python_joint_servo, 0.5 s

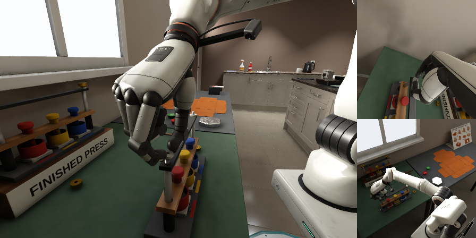R joints -9 -2 105 16 65 -81, 543 193 179, 0 0 -100, 52 85 0, 4, tips 24 47 155, 25 82 157, 9 63 96, -14 59 85, -30 57 77. Torso joints 411. Base. Camera 509 453 337, 4 -94 -33, -100 -4 0
arm.servo_j([-0.157, -0.035, 1.835, 0.274, 1.137, -1.418])
arm.gripper.move(0.004)
arm.move_thumb(0.024, 0.047, 0.155)
arm.move_index(0.025, 0.082, 0.157)
arm.move_middle(0.009, 0.063, 0.096)
arm.move_ring(-0.014, 0.059, 0.085)
arm.move_little(-0.030, 0.057, 0.077)
torso.move(0.411)
base.move(0.000, 0.000, 0.000)

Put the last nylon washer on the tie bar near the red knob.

arm.servo_j([-0.158, -0.030, 1.859, 0.296, 1.105, -1.427])
arm.gripper.move(0.000)
arm.move_thumb(0.025, 0.050, 0.154)
arm.move_index(0.026, 0.079, 0.155)
